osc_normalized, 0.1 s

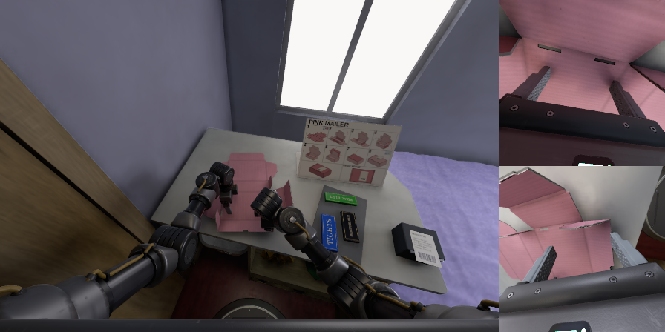R 468 -73 90, 29 -11 -95, -96 -1 -29, 91. L 578 88 15, 0 -8 -100, 100 0 0, 99. Base. Head 0 49. Camera 123 -1 779, 66 0 -75, 0 -100 0

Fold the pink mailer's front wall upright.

[-0.008, 0.065, -0.097, 0.000, 0.000, 0.000, -0.65, 0.000, 0.000, 0.000, 0.000, 0.000, 0.000, -0.81, 0.000, 0.000, 0.000, 0.000, 0.000]
